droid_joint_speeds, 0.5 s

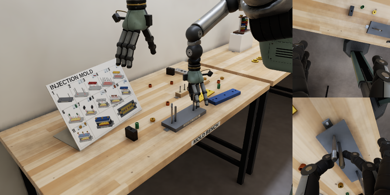R joints 87 19 -113 101 -64 -2 23, 440 -48 89, -8 6 -99, -84 53 10, 5, tips 0 -13 145, 23 79 145, 0 9 147, -23 78 145. L joints -15 136 22 119 -65 37 -126, 438 350 413, 0 0 -100, 0 -100 0, 126, tips 0 76 145, 23 -74 147, 0 -74 147, -23 -74 147. Torso joints 877. Base. Camera -82 949 655, 57 -69 -45, -78 -62 -4

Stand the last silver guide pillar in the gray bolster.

[-0.01, 0.00, -0.01, -0.02, 0.01, -0.01, -0.01, 1.00, 0.000, 0.000, 0.000, 0.000, 0.000, 0.000, 0.000, 0.000, 0.000, 0.000, 0.000, 0.000, 0.00, 0.00, 0.00, 0.00, 0.00, 0.00, 0.00, 0.00, 0.000, 0.000, 0.000, 0.000, 0.000, 0.000, 0.000, 0.000, 0.000, 0.000, 0.000, 0.000, 0.000, 0.000, 0.000, 0.000]
